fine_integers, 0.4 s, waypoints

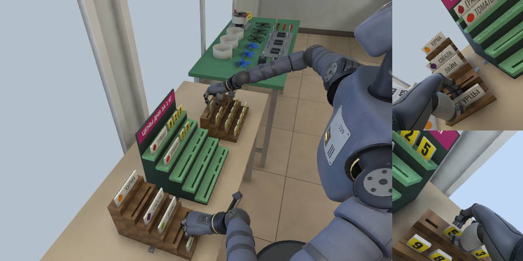R 547 -526 952, 23 -11 -97, 97 -10 24, 19, tips 15 30 124, 23 63 125, 7 64 126, -10 40 66, -21 39 59. L 487 121 862, 23 -4 -97, -96 13 -24, 19, tips 15 -29 124, 24 -63 125, 6 -63 126, -10 -41 66, -22 -39 59. Base. Camera 333 587 1729, 20 -74 -64, -97 -23 -4
54735,-52620,95156,21685,19245,1401,1867,1499,2993,12413,2329,6330,12530,661,6390,12553,-984,4014,6616,-2103,3866,5914,48654,12071,86210,-19603,22397,-2753,1900,1455,-2941,12425,2388,-6335,12530,582,-6348,12571,-1011,-4060,6572,-2169,-3948,5941,0,0,0

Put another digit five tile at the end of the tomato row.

54802,-52627,95164,22175,19556,945,392,1509,3692,12415,2333,5483,12540,662,5386,12563,-992,4022,6580,-2072,3868,5913,48666,12060,86207,-19608,22408,-2738,1917,1462,-2938,12426,2387,-6341,12529,580,-6395,12567,-1013,-4064,6562,-2144,-3948,5906,-10,-1,0
